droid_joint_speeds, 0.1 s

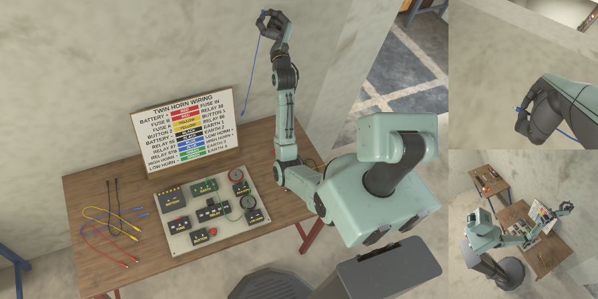R joints 7 36 114 -5 -49 102, 797 -75 776, 87 43 26, 44 -90 0, 0, tips 23 42 129, 25 65 132, 9 54 75, -14 52 67. Torso joints 832. Base. Camera -202 447 1574, 52 -21 -83, -34 -94 3

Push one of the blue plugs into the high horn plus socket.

[0.00, -0.03, 0.01, 0.00, 0.02, 0.00, 1.00, 0.000, 0.000, 0.000, 0.000, 0.000, 0.000, 0.000, 0.000, 0.000, 0.000, 0.000, 0.000, -0.091, 0.000, 0.000, 0.00]
